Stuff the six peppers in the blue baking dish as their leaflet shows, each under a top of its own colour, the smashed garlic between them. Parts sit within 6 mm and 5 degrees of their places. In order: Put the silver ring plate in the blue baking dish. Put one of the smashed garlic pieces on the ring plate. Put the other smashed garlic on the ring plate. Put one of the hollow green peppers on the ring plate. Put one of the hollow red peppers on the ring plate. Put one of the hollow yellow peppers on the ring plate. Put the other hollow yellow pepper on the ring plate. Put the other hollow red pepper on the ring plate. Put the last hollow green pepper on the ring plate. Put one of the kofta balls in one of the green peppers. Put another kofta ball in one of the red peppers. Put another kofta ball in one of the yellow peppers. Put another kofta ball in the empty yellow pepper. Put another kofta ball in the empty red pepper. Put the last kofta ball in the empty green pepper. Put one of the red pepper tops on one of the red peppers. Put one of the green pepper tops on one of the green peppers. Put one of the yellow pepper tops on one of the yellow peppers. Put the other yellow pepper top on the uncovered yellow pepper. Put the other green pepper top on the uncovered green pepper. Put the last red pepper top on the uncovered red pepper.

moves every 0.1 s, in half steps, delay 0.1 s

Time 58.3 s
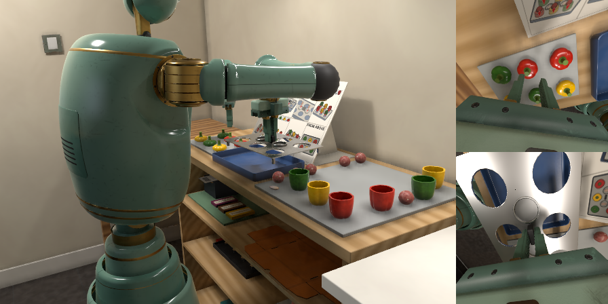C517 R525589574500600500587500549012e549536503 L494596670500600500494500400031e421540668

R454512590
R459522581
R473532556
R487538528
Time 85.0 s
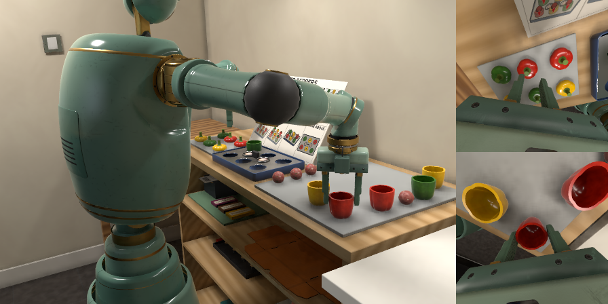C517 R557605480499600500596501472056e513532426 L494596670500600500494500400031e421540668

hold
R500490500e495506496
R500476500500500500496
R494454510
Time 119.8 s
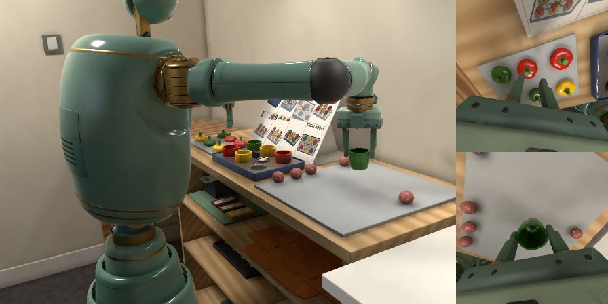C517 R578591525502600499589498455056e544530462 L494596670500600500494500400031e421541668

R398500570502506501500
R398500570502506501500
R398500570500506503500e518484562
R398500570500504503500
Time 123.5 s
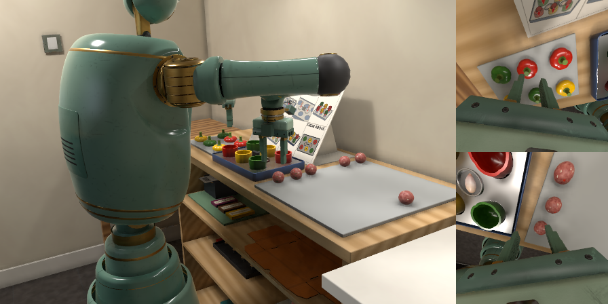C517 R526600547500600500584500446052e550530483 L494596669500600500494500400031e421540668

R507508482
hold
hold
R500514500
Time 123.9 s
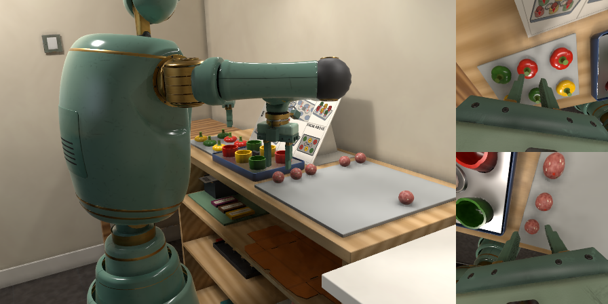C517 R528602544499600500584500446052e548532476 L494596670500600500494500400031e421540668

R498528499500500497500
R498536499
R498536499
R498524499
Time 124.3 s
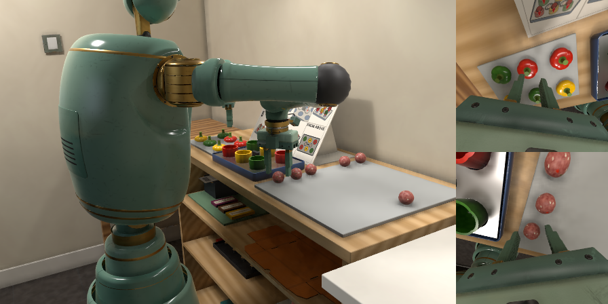C517 R528608544500600499584499446052e548535477 L494596670500600500494500400031e421540668

R498508499502500501481
hold
R500500500
hold
hold
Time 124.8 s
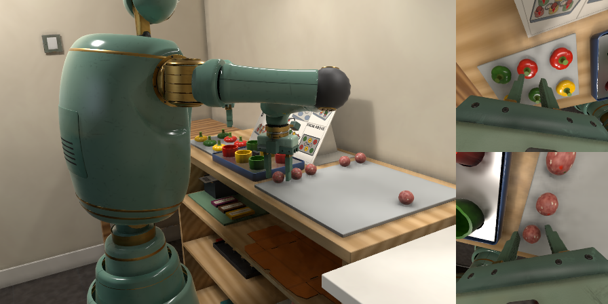C517 R528611544500600500584500446052e548537477 L494596670500600500494500400031e421540668

hold
hold
hold
R498496499
R498484499
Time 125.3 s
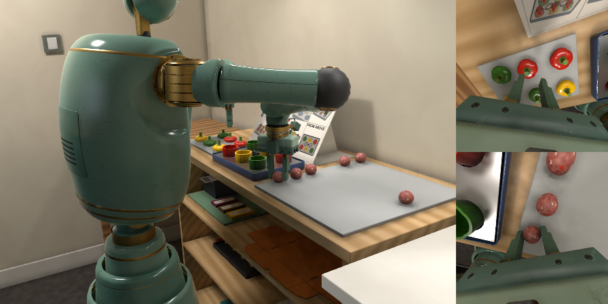C517 R528611544500600500584500446035e548537477 L494596670500600500494500400031e421540668

R500470500
R500454500
R498442506
R493446536
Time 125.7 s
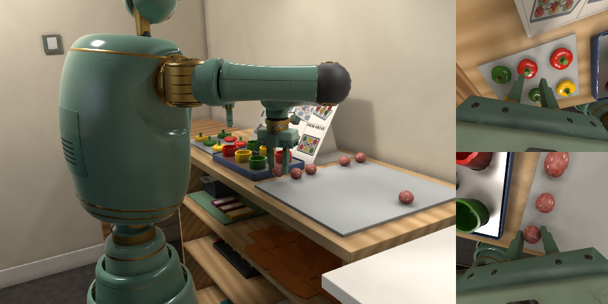C517 R528604544500600500584500446035e548533476 L494596670500600500494500400031e421540668

R488458569
R485472595498500499500
R481482608
R479490614
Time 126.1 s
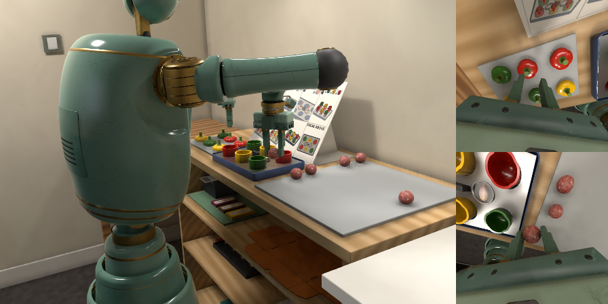C517 R526595557500600500584499446035e550527491 L494596670500600500494500400031e421540668

R479496614
R479498616
R479500616
R482500613
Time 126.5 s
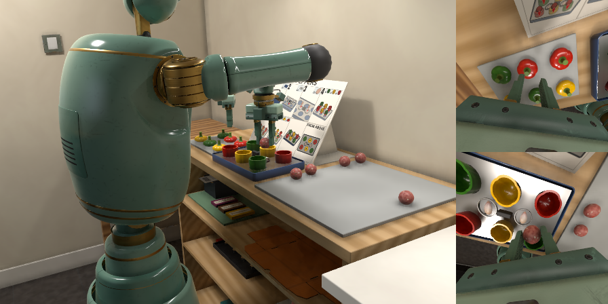C517 R522594583500600499584499446035e546526517 L494596670500600500494500400031e421540668

R482500613
R480504612
R480508607
R486512580
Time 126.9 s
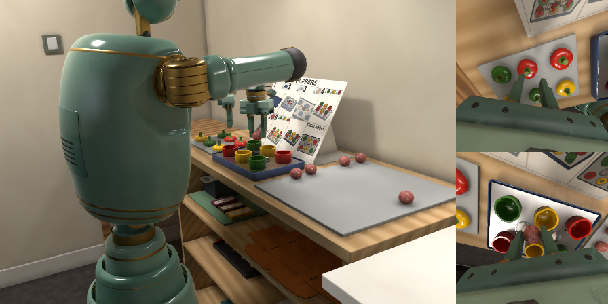C517 R517594608500600498584499446035e534528540 L494596670500600500494500400031e421540668

R493518552
R498512524
hold
hold
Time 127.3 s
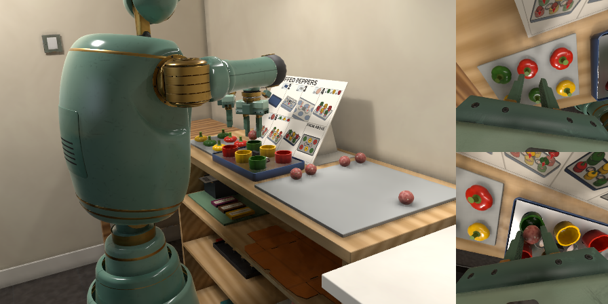C517 R515597621500600499584499446035e524532551 L494596670500600500494500400031e421540668

R501500498
hold
R500500500
R502500501
hold
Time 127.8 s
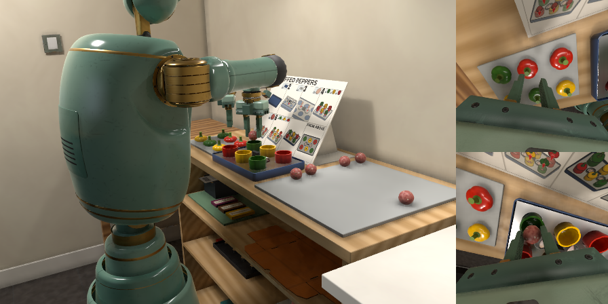C517 R515597621501600500584499446035e525532551 L494596670500600500494500400031e421540668

hold
hold
R500514497
R500526497
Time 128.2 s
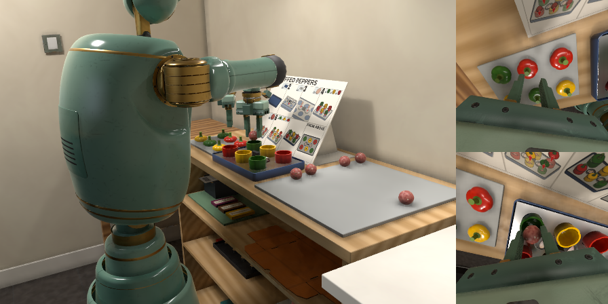C517 R516598622501600500584499446035e524533551 L494596670500600500494500400031e421540668

R500520497
R500508497500500500511
hold
hold
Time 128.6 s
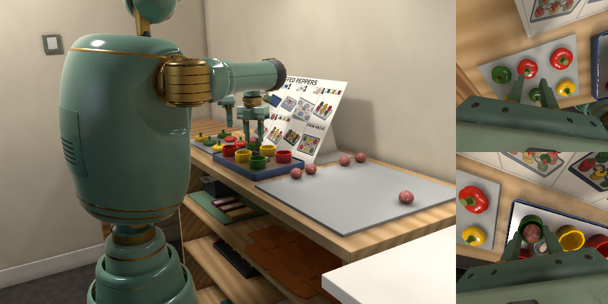C517 R516601621501600499584499446046e524535551 L494596670500600500494500400031e421540668

hold
R500496500
R498484499
R501470493
R514470456
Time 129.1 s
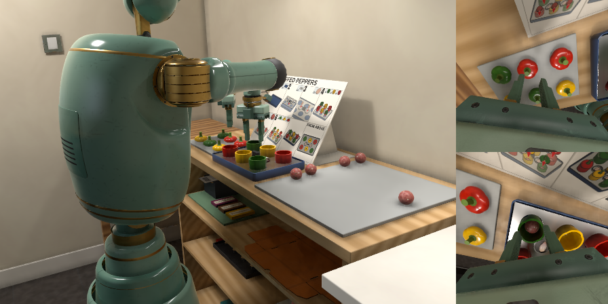C517 R516600621501600500584499446046e525534551 L494596670500600500494500400031e421540668

R530478415500500500505
R543488389
R546498379
R546502373
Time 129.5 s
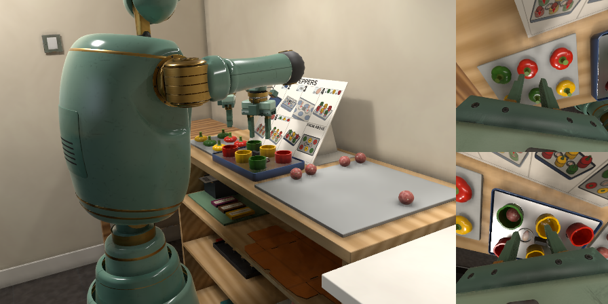C517 R522595605501600501584499446051e537529536 L494596670500600500494500400031e421540668

R544502372499500502500
R546504373
R546506373499500502504
R543514376
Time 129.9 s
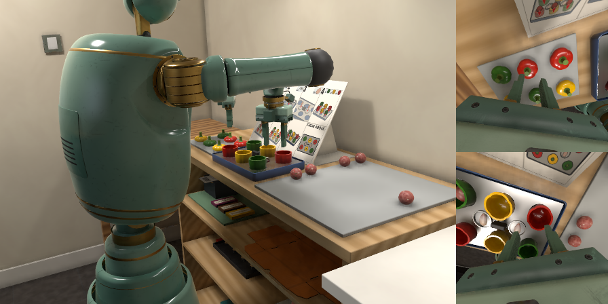C517 R532596578501600501584500446051e549528508 L494596670500600500494500400031e421540668

R543522382
R535524404497500500497
R523522433
R512512465
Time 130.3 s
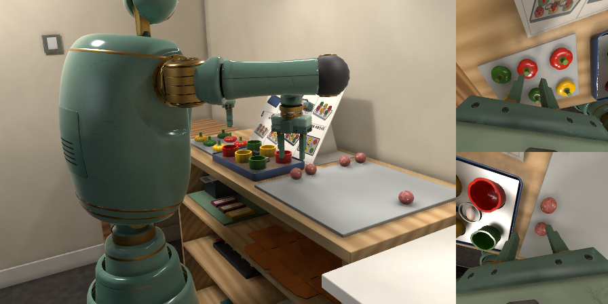C517 R541600553500600501584501446052e549531482 L494596670500600500494500400031e421540668

hold
hold
hold
hold
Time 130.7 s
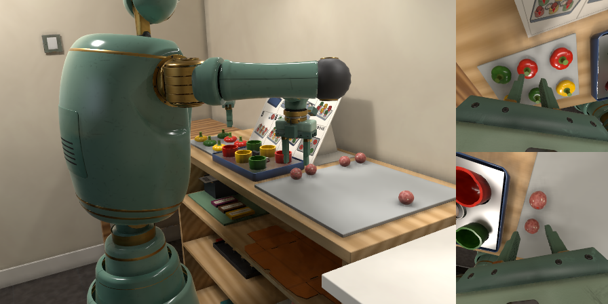C517 R542601549500600500584500446052e549532478 L494596670500600500494500400031e421540668

hold
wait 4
R497514500
R497528500
R498538499
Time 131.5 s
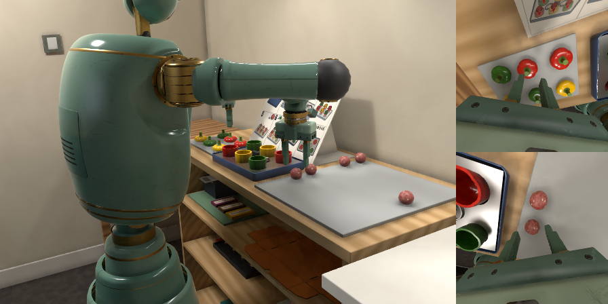C517 R542604549500600500584500447052e549533479 L494596670500600500494500400031e421540668

R500538500
R500524500500500500500
R498510499500500500482
R498502499500500500500
